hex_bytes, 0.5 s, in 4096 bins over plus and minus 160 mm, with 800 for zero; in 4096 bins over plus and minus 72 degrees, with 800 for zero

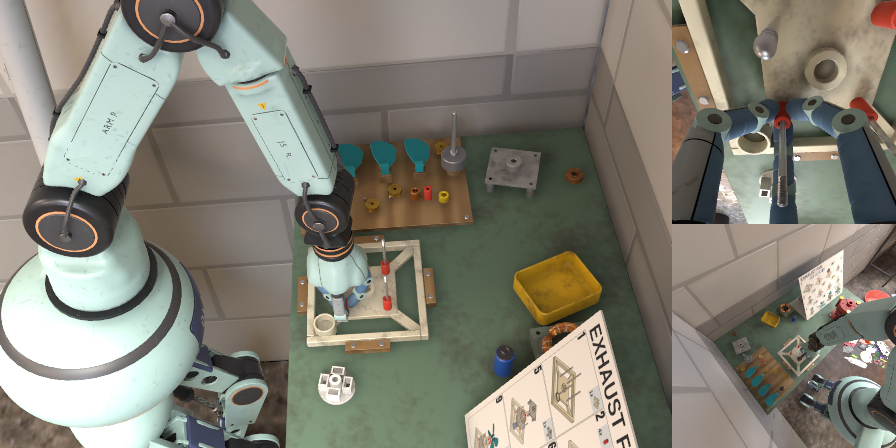R -93 1016 680, 0 100 -1, 85 -1 -53, 8, tips 0 -13 146, 11 4 146, -10 5 146. Base. Camera 1035, -8 77 64, 99 10 0

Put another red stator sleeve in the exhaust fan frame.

8058017E3800800800E0A80070E85C8D989C86E7288A386D800800800
